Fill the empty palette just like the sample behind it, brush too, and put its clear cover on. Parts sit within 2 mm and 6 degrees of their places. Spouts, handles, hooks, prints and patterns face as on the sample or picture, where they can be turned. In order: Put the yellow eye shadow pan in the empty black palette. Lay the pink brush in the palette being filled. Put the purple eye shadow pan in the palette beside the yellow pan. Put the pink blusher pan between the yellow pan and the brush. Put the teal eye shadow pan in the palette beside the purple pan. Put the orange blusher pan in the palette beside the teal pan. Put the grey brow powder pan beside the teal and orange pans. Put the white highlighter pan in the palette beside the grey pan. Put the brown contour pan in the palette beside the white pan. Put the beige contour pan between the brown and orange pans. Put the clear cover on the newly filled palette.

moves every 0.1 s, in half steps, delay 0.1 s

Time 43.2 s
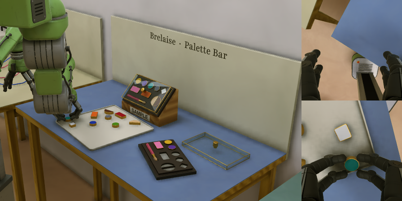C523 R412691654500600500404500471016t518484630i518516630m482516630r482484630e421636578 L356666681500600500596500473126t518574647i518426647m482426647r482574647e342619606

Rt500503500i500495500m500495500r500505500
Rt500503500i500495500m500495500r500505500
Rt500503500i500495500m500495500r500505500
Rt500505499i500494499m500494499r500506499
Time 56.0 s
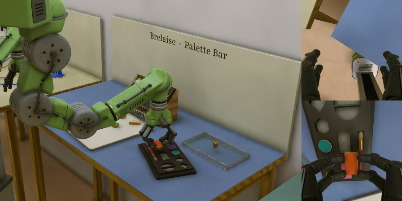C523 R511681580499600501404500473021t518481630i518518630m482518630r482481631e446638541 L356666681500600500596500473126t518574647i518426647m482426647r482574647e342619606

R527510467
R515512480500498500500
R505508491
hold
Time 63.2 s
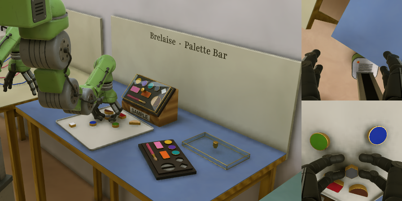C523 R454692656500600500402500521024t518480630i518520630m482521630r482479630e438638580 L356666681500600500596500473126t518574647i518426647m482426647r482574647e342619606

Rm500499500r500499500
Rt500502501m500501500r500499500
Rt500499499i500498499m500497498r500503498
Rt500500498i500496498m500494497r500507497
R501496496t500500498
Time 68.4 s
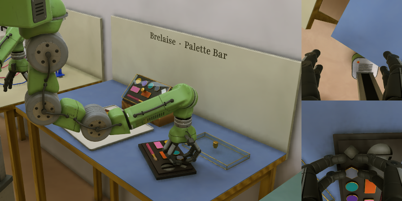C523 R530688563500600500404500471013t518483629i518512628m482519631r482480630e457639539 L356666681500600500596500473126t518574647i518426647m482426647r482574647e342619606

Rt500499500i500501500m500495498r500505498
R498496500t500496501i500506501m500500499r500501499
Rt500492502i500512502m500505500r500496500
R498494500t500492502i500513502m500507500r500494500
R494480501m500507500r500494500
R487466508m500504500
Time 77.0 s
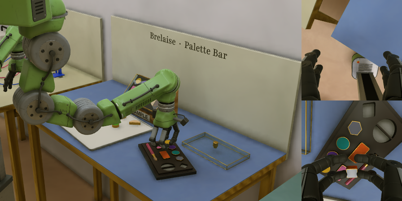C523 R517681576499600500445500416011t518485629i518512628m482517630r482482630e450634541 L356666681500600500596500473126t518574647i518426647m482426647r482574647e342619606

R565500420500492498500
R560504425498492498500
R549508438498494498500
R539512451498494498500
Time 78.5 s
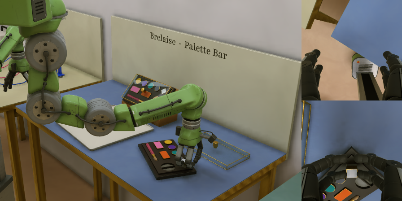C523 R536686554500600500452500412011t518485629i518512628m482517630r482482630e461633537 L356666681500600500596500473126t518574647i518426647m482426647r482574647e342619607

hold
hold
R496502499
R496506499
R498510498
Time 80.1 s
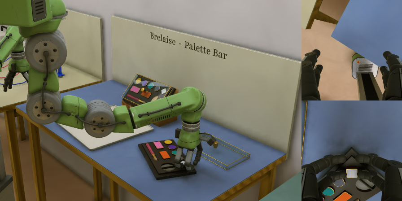C523 R536688555500600500452500412019t518481630i518516629m482519630r482481630e461634537 L356666681500600500596500473126t518574647i518426647m482426647r482574647e342619607

R488466511r500497500
R473464535r500499500
R455472563500498500500
R443484581
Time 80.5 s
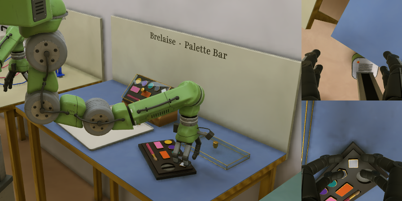C523 R533683558500600500452500412031t518476631i518524630m482524631r482476630e459633538 L356666681500600500596500473126t518574647i518426647m482426647r482574647e342619607

R438492587m500500499
R435496590
R436498588
R436500588
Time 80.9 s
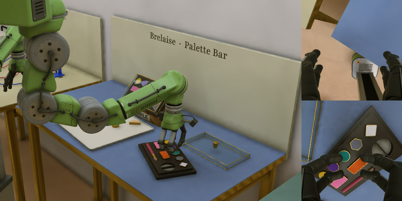C523 R521681576500600500453500412032t518476631i518524630m482524630r482476630e453633542 L356666681500600500596500473126t518574647i518426647m482426647r482574647e342619607

R436498588
R435498590
R435498590
R437500590
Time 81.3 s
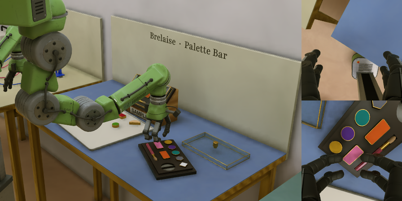C523 R507681595500600500453500412032t518476631i518524630m482524630r482476630e449635547 L356666681500600500596500473126t518574647i518426647m482426647r482574647e342619606

R438498589
R436498588
R438498589
R438498589
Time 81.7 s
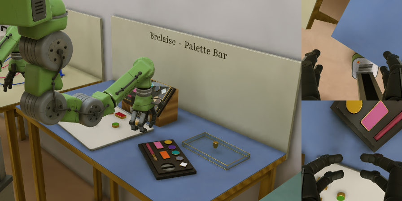C523 R494681615500600499453499412032t518476631i518524630m482524630r482476630e448635555 L356666681500600500596500473126t518574647i518426647m482426647r482574647e342619606

R438498589
R436498588
R435498590
R438498589
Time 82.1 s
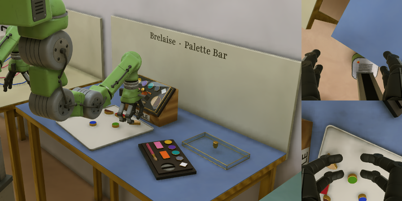C523 R481681634500600499453499412032t518476631i518524630m482524630r482476630e447633567 L356666681500600500596500473126t518574647i518426647m482426647r482574647e342619606

R438498589
R438496589
R438498589
R442500583e485458567 Le501502504
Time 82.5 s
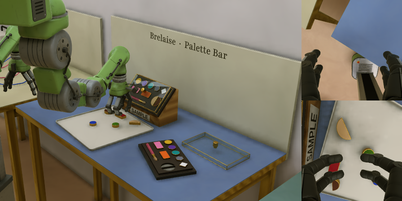C523 R468681654500600499453499412032t518476631i518524630m482524630r482476630e444629581 L356666681500600500596500473126t518574647i518426647m482426647r482574647e342619606

R447502576
R455506563
R465510548
R480514530
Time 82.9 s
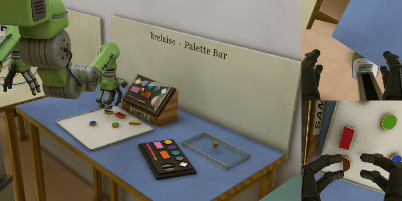C523 R456682670500600499453499412032t518476631i518524630m482524630r482476630e441620594 L356666681500600500596500473126t518574647i518426647m482426647r482574647e342620606

R490514515
R497510504
hold
hold
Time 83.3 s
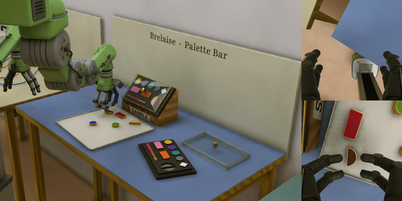C523 R453685675500600499453499412032t518476631i518524630m482524630r482476630e440617599 L356666681500600500596500473126t518574647i518426647m482426647r482574647e342620606

hold
hold
hold
R503498496
R503498494
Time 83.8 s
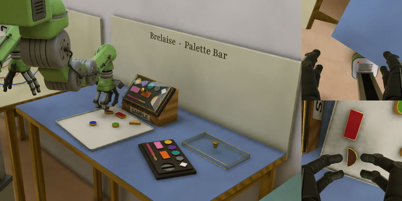C523 R453685675500600500453500412032t518476631i518524630m482524630r482476630e440617598 L356666681500600500596500473126t518574647i518426647m482426647r482574647e342620606

hold
hold
hold
R501510496500502500500t500501500i500498500m500498500r500502500
R501522496500504500500t500503498i500495498m500495498r500505498
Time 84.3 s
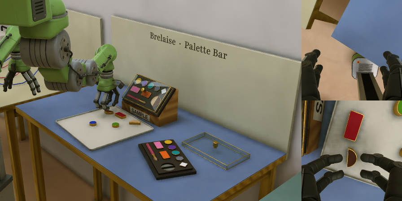C523 R454685675500600500453500412032t518476631i518524630m482524630r482476630e440618598 L356666681500600500596500473126t518574647i518426647m482426647r482574647e342620606

R501524496t500501500i500499500m500499500r500501500
R500518498m500500501
hold
hold
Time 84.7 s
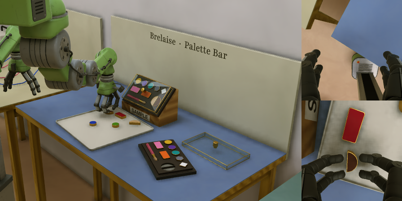C523 R454690675500600500452500413028t518478630i518522630m482522630r482478630e440618599 L356666681500600500596500473126t518574647i518426647m482426647r482574647e342620606

hold
hold
R501500496t500503500i500498500m500497500r500502500
Rt500505500i500495500m500495500r500505500
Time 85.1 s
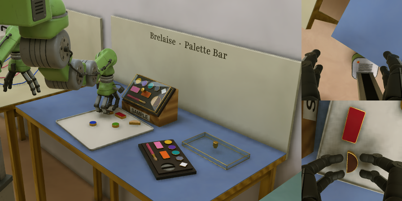C523 R454690675500600500452500413029t518478631i518522630m482523631r482478630e440618599 L356666681500600500596500473126t518574647i518426647m482426647r482574647e342620606

R501500496m500495500
Rt500503500i500495500m500495500r500505500
Rt500502500i500495500m500495500r500505500
R499498496t500502500m500495500r500505500
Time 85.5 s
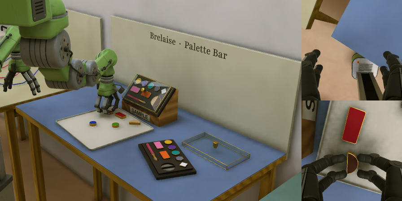C523 R454691675500600500452500413019t518482631i518517630m482517631r482483630e440618599 L356666681500600500596500473126t518574647i518426647m482426647r482574647e342620606

Rt500503500i500495500m500495500r500505500
Rt500503500i500495500m500495500r500505500
Rt500500499i500498499m500497498r500502499
Rt500503497i500493496m500492495r500507496
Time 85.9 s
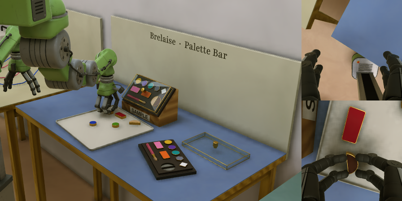C523 R454690675500600500452500413014t518484631i518515631m482514632r482486631e440618599 L356666681500600500596500473126t518574647i518426647m482426647r482574647e342620606

Rt500506496i500489493m500488492r500512493
R501496496t500507496i500488493m500487492r500513493
R501478496
R505458491
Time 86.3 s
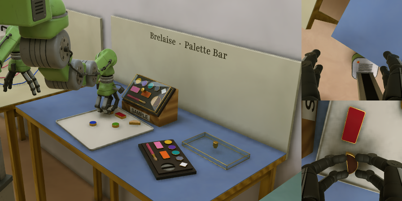C523 R454690675500600500452500412014t518484630i518514631m482514631r482486631e440618599 L356666681500600500596500473126t518574647i518426647m482426647r482574647e342620606

R521452466500494500500
R540460441500488500500
R555476421500484500500
R562488411500482500500
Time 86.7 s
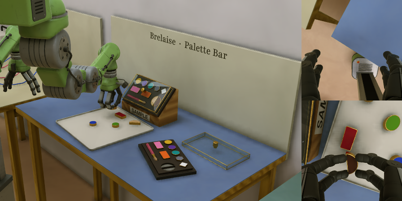C523 R459681667500600501456501410014t518484630i518514631m482514631r482486631e441622593 L356666681500600500596500473126t518574647i518426647m482426647r482574647e342620606

R565498408498482500500
R565500408498482500500
R565500408498482500500
R565500408498482500500
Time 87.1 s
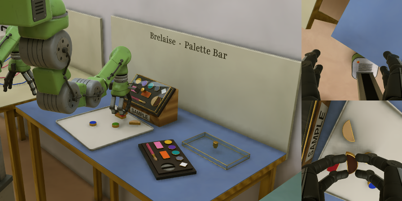C523 R473681648500600501468501405014t518484630i518514631m482514631r482486631e445629578 L356666681500600500596500473126t518574647i518426647m482426647r482574647e342620606

R565500408498482500500
R565500408498482500500
R565500408498482500500
R565502410498482500500
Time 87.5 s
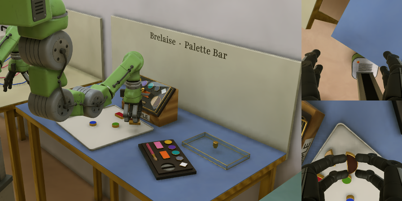C523 R486681630500600501481501402014t518484630i518514631m482514631r482486631e447632565 L356666681500600500596500473126t518574647i518426647m482426647r482574647e342620606

R565500410498482500500
R563500408498482500500
R561500407498482500500
R557500407498484498500
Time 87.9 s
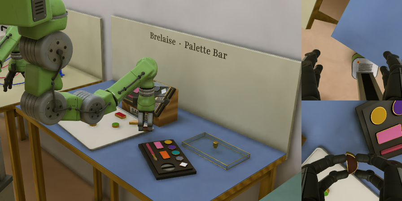C523 R500681611499600501494501400014t518484630i518514631m482514631r482486631e449633554 L356666681500600500596500473126t518574647i518426647m482426647r482574647e342620607

R555498404498484498500
R553498402498482500500
R549498402498482500500t500506497i500488492r500513492
R544498401498482500500
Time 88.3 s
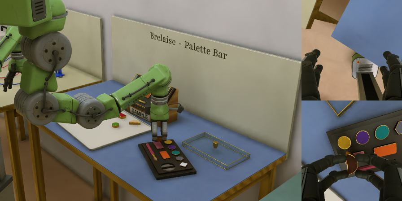C523 R512681591499600501507501400014t518484630i518514631m482514631r482486631e450632546 L356666681500600500596500473126t518574647i518426647m482426647r482574647e342620607

R534500398498484500500
R526500397500484500500
R514500399500484498500
R505500406498484498500
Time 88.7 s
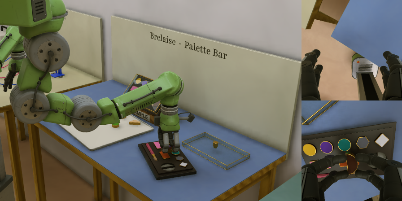C523 R519681569499600501519501402014t518484630i518514631m482514631r482486631e450631539 L356666681500600500596500473126t518574647i518426647m482426647r482574647e342620607

R498504421498486500500
R496508437498490500500
R498512457498494500500
R499514476498496500500
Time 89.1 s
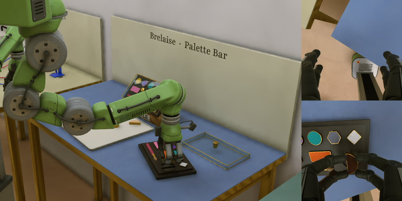C523 R519682554500600501527501404014t518484630i518514631m482514631r482486631e445631534 L356666681500600500596500473126t518574647i518426647m482426647r482574647e342620607

R499510490
hold
hold
hold
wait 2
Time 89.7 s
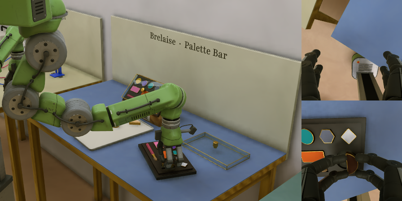C523 R519684552500600500529500404014t518484630i518514631m482514631r482486631e445632533 L356666681500600500596500473126t518574647i518426647m482426647r482574647e342620607

R496498499
hold
hold
Rt501506498m500487491
hold
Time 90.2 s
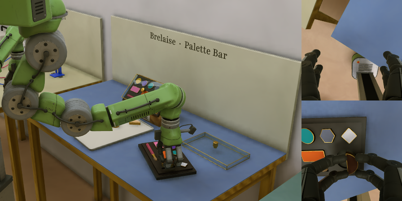C523 R519684552500600500529500404014t518484630i518514631m482514631r482486631e444632533 L356666681500600500596500473126t518574647i518426647m482426647r482574647e342620607

hold
R498504498500504500500
R498508498500510500500
R498510498m500489494
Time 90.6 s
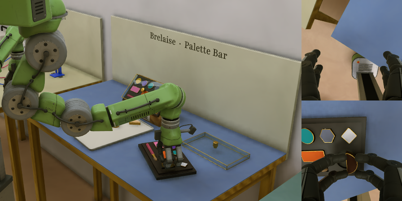C523 R519684552500600500527500404014t519484631i518514630m482513630r482484631e444632533 L356666681500600500596500473126t518574647i518426647m482426647r482574647e342620607

R498510498
R498512498
R498510500
R498508500
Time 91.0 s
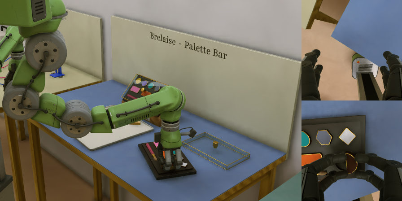C523 R519687552500600500524500403014t519483632i518513629m482513629r482484631e444633533 L356666681500600500596500473126t518574647i518426647m482426647r482574647e342620607

Ri500489494m500490495r500515490
hold
hold
R498498500t500504498i500494498m500495498r500508496
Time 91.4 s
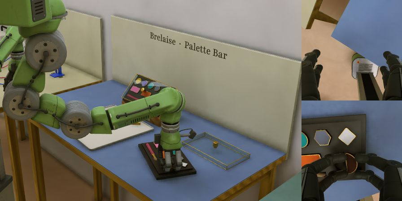C523 R519688552500600500524500403014t519484632i518514629m482513629r482484631e444633533 L356666681500600500596500473126t518574647i518426647m482426647r482574647e342620607

Rt500499500i500499500m500499500r500500501
Ri500501500m500501500r500499500
R500494498t500498500i500502499m500502499r500498500
R498478498t500497500i500503500m500503500r500497500
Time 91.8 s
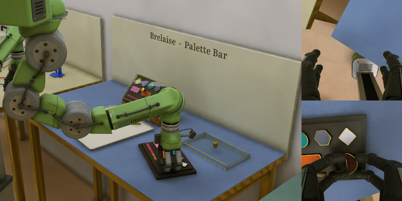C523 R519688552500600500524500403015t519483632i518514630m482513630r482484631e444633533 L356666681500600500596500473126t518574647i518426647m482426647r482574647e342620607

R496460503500502500500t500496500i500504500m500505500r500496500
R484456532500508500500t500492500i500509501m500510501r500491500
R469462564500514500500t500488500i500514501m500515501r500487500
R458476589500520500500t500486504i500518507m500518507r500483506
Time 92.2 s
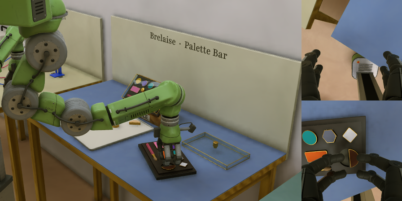C523 R517681555500600500522500402024t519478632i518518630m482518630r482480631e444631534 L356666681500600500596500473126t518574647i518426647m482426647r482574647e342620607

R454488601500522500500t500486509i500515511m500515511r500484511
R452496605502522500500t500485514i500519515m500518515r500482514
R452500603502522500500t499485510i500514509m500519510r500487508
R452500603502522500500t499484506i500520506m500520506r500482505
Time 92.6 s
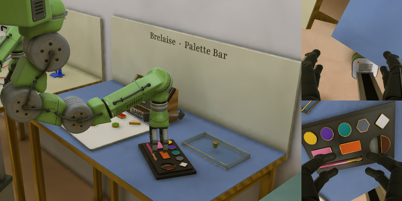C523 R508678575500600499507499400062t519460641i518539641m482539641r482459642e443632538 L356666681500600500596500473126t518574647i518426647m482426647r482574647e342620607

R452498603502522500500t500480502i500520502m500519502r500481502
R452498605502522500500t500479500i500521501m500519500r500479501
R452500605502522500500t500484500i500517500m500516500r500483500
R452500605502520500500t500491500
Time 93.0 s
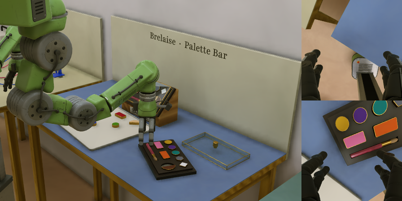C523 R498678597500600499491499400110t518437647i518563647m482563647r482437647e444633545 L356666681500600500596500473126t518574647i518426647m482426647r482574647e342620607

R452498603502520500500t500495500
R454498599502520500500
R457502593502520500500t500499500
R463508580502518500500
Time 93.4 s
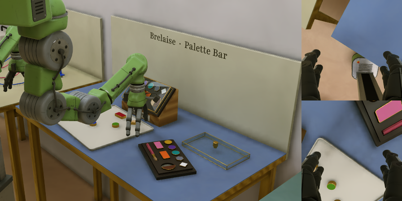C523 R488679619500600499476499403126t518427647i518573647m482573647r482427647e446633557 L356666681500600500596500473126t518574647i518426647m482426647r482574647e342620606

R471514563504514501500
R483518540504510501500
R489518519
R497512506502502500500
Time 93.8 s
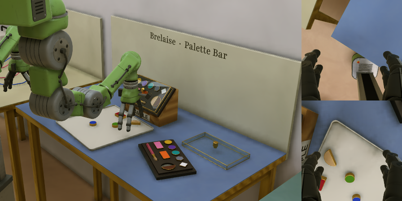C523 R482682634500600500466500406126t518427647i518573647m482573647r482427647e447634566 L356666681500600500596500473126t518574647i518426647m482426647r482574647e342620606

hold
hold
hold
hold
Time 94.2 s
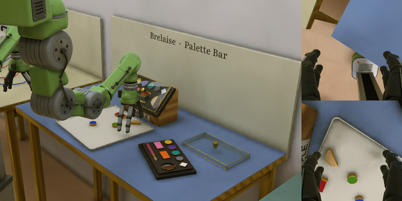C523 R482683635500600500465500406126t518427647i518573647m482573647r482427647e447634567 L356666681500600500596500473126t518574647i518426647m482426647r482574647e342620606

hold
R501500496
hold
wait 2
R498506498
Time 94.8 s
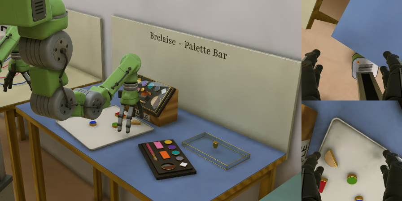C523 R482683634500600500465500406126t518427647i518573647m482573647r482427647e447635566 L356666681500600500596500473126t518574647i518426647m482426647r482574647e342620606

R498514498
R498516498
R498512498
R494508487
